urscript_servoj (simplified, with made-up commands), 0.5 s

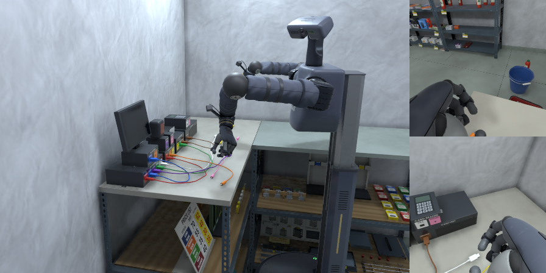R joints 84 104 -76 134 -115 67 -81, 429 -413 260, 34 36 -87, 62 -78 -8, 13, tips 17 27 106, 18 67 107, 6 44 74, -10 40 66, -21 39 59. L joints 101 21 -122 110 -95 107 38, 459 209 123, 43 26 -86, 52 -85 0, 14, tips 17 -27 106, 17 -67 108, 7 -44 74, -10 -40 66, -21 -39 60. Torso joints 769. Base. Camera 356 1632 636, 10 -95 -29, -99 -10 0
right: servoj([1.4701, 1.8106, -1.3274, 2.3396, -2.0131, 1.1609, -1.4206])
right: rq_move(220)
right: set_thumb([0.017, 0.027, 0.106])
right: set_index([0.018, 0.067, 0.107])
right: set_middle([0.006, 0.044, 0.074])
right: set_ring([-0.010, 0.040, 0.066])
right: set_little([-0.021, 0.039, 0.059])
left: servoj([1.7570, 0.3752, -2.1283, 1.9272, -1.6544, 1.8601, 0.6698])
left: rq_move(218)
left: set_thumb([0.017, -0.027, 0.106])
left: set_index([0.017, -0.067, 0.108])
left: set_middle([0.007, -0.044, 0.074])
left: set_ring([-0.010, -0.040, 0.066])
left: set_little([-0.021, -0.039, 0.060])
set_torso([0.769])
set_base([0.000, 0.000, 0.0000])

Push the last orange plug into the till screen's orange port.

right: servoj([1.4998, 1.8872, -1.2828, 2.3460, -1.7370, 0.9964, -1.8757])
right: set_middle([0.007, 0.043, 0.075])
right: set_little([-0.021, 0.040, 0.059])
left: servoj([1.6522, 0.2415, -2.1186, 1.7708, -1.3864, 1.8201, 1.0174])
left: set_ring([-0.010, -0.040, 0.065])
set_torso([0.765])
set_base([0.000, 0.000, -0.0006])
